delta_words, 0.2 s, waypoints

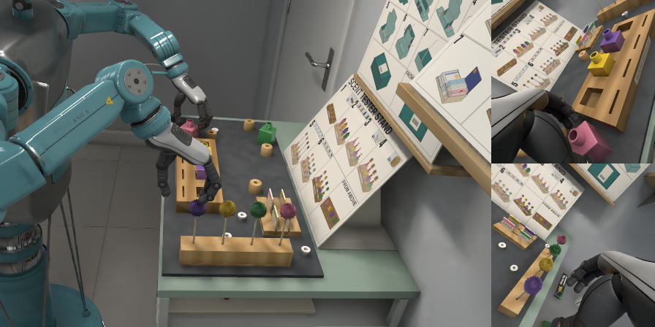R -40 504 712, 0 100 1, 100 0 -3, 50, tips 15 15 124, 24 79 125, 6 80 125. L -73 645 1250, 0 100 0, -92 0 38, 54, tips 15 -12 125, 23 -81 126, 7 -80 125. Base. Camera 715, 7 52 85, 99 -13 0

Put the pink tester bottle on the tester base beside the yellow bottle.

R open 1t500499500i500499500m500500500 L down 15 tipaway 0 close 8t500496500i500505500m500505500
